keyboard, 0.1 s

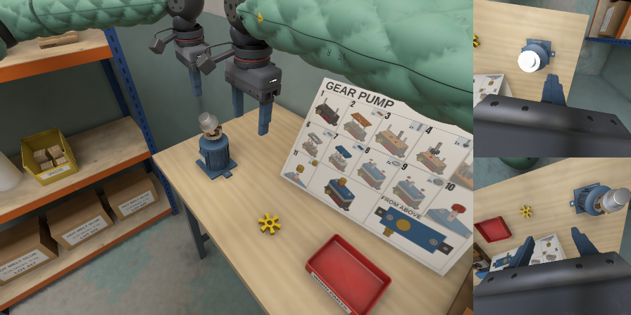R 23 271 405, 0 100 0, -59 0 81, 73. L -113 283 569, 0 100 0, -51 0 86, 0. Camera 520, -2 68 73, 100 2 0

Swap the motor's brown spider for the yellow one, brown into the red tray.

R> a1 L> a1
